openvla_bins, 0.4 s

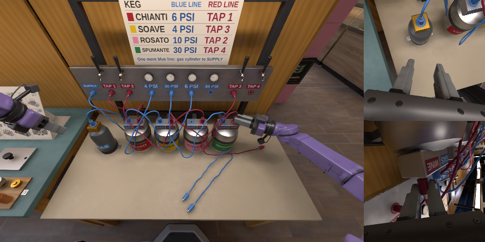R 273 -11 680, -85 -30 42, -51 64 -57, 17. L -473 27 526, 15 40 90, 91 31 -29, 38. Base. Head 1 48. Camera 739, 0 -67 -74

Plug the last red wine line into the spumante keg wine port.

129 134 134 125 130 126 0 128 128 128 128 128 128 104 128 128 128 128 128
